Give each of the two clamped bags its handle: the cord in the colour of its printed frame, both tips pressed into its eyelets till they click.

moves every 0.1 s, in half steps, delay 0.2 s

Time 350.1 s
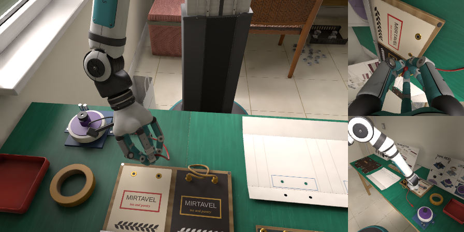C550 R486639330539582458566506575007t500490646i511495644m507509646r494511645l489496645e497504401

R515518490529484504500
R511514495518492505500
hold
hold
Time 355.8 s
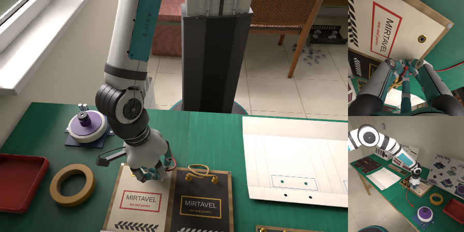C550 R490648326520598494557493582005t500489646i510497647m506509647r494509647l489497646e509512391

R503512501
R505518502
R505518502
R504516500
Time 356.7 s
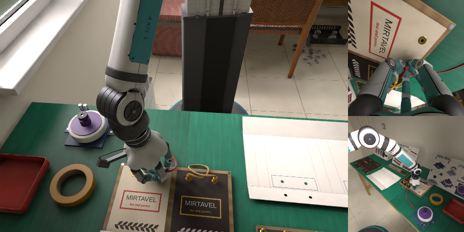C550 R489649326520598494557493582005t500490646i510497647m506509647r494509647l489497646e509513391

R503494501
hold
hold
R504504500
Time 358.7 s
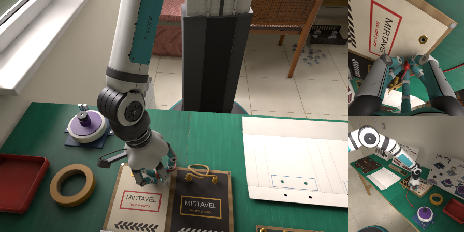C550 R490648326520598494557493582025t500478647i521493647m512516647r488516647l481494647e509511391

R491458531469514482500t500501500i498501499m501501500
R489470532466516485500
R490480529468516493500
R492486529472518498500
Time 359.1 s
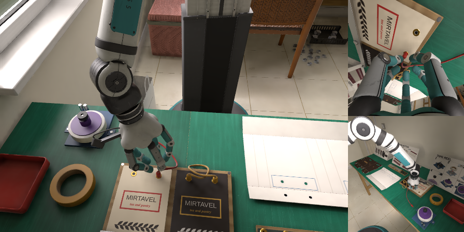C550 R488638331528592474564503577030t500477647i523492647m514519647r487519647l478493647e504498398

R493488528478516506500
R494492525486512513500
R495492522490512516500
R496492524491512518500
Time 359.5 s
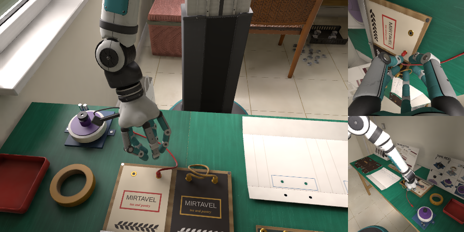C550 R486636336520588456572517567030t500477647i523493646m514519647r487519647l478493647e502491403

R494494525496510520500
R492496526504506522500
R494498525509502522500
R494496525511500523500
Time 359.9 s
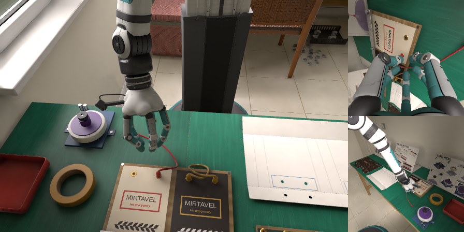C550 R484635341503588453573530561030t500477647i523493646m514519647r487519647l478493647e505486404

R492496533519492526500
R487498542531484527500
R482500546537480526500
R483502548539478526500
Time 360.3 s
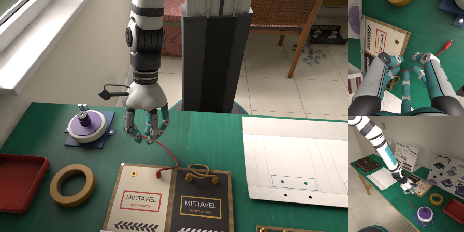C550 R481635349488594467563533570030t500477647i523493646m514519647r487519647l478493647e509483404

R483504544535484517500
R484506541530494503500
R484508541528498498500
R485510538522502496500
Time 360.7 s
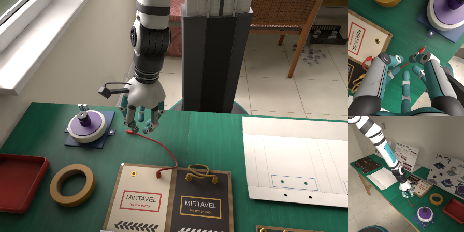C550 R477636359480597490551519584030t500477647i523493646m514519647r487519647l478493647e511483402

R486516536515506490500
R490516529510508489500
hold
hold
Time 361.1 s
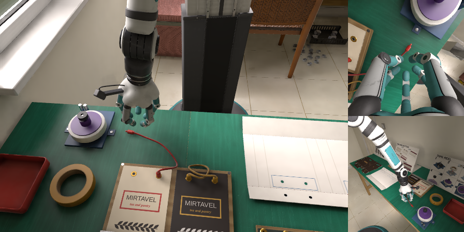C550 R474640367486599503555505584030t500477647i523493646m514519647r487519647l478493647e507486403

hold
hold
R499498503
hold
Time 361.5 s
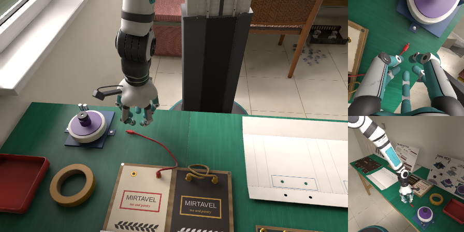C550 R474640367487599504555504583030t500477647i523493646m514519647r487519647l478493647e507486403

hold
hold
R492510497500502500500i499500500l501500500
R481524493
R477536493500504500500
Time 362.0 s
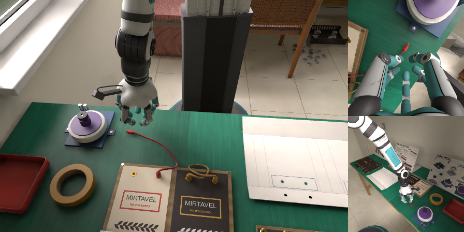C550 R474640367487599504555504583030t500477647i523493646m514519647r487519647l478493647e506487402

R478540491498504501500
R484540494498504501500
R490534498
R496526500
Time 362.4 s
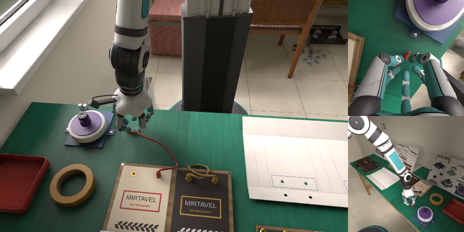C550 R469649365487599504558504582030t500477647i522493646m514519647r487519647l479493647e502496400

R498518501
R499510503
R501508502
hold
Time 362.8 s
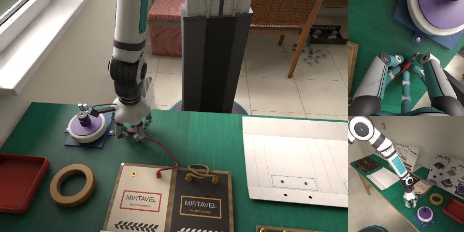C550 R468654364487599504558505581030t500477647i522493646m514519647r487518646l479493646e501500399

Rt500502500i499501500m499499500r500499501l500500501
R500506504t500505500i496502500m497496500r501497501l503501501
Rt500505500
Rt500505500i495501500m497496500r501497501l503501501
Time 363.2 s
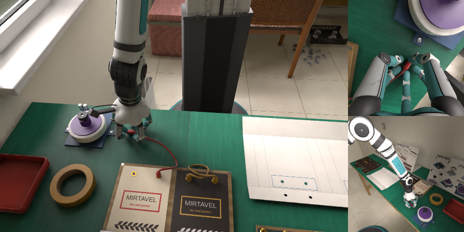C550 R468654364487599504558505581028t500478647i521493646m513518647r488518646l481494646e501501399

Rt500505500i495501500m497496500r501497501l504501501
Rt500505500i495501500m497496500r501497501l504501501
Rt500505500i500500499m497496500r499500501l499500501
Rt500505500i500500499m497495500
